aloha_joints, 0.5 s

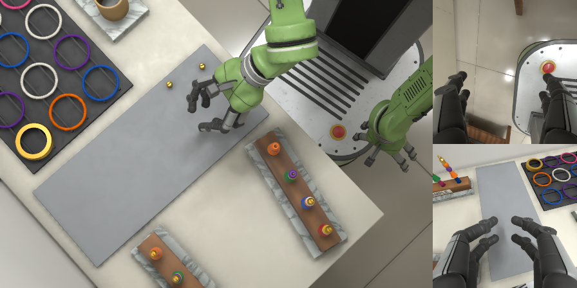R joints -37 -42 58 111 98 129 -90, 413 -121 909, 58 -26 -77, -42 -91 -1, 22, tips 18 -19 147, 18 19 147, -18 19 147, -18 -19 146. L joints -8 -26 6 58 150 49 -81, 139 239 393, -2 20 -98, 0 -98 -20, 126, tips 18 74 147, 18 -74 147, -18 -74 147, -18 74 147. Torso joints 636. Base. Camera 589 38 2146, -11 -9 -99, -59 81 0
[-0.146, -0.456, 0.110, 1.016, 2.616, 0.863, -1.420, 1.00, 0.018, 0.074, 0.147, 0.018, -0.074, 0.147, -0.018, -0.074, 0.147, -0.018, 0.074, 0.147, -0.653, -0.729, 1.015, 1.940, 1.714, 2.258, -1.575, 0.17, 0.018, -0.019, 0.147, 0.018, 0.019, 0.147, -0.018, 0.019, 0.147, -0.018, -0.019, 0.146, 0.636, 0.000, 0.000, 0.000]

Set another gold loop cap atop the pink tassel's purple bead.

[-0.147, -0.455, 0.110, 1.015, 2.615, 0.864, -1.418, 1.00, 0.018, 0.074, 0.147, 0.018, -0.074, 0.147, -0.018, -0.074, 0.147, -0.018, 0.074, 0.147, -0.180, -0.838, 0.707, 2.202, 2.243, 1.766, -1.627, 0.17, 0.018, -0.018, 0.147, 0.018, 0.019, 0.147, -0.018, 0.020, 0.147, -0.018, -0.020, 0.147, 0.636, 0.000, 0.000, 0.000]
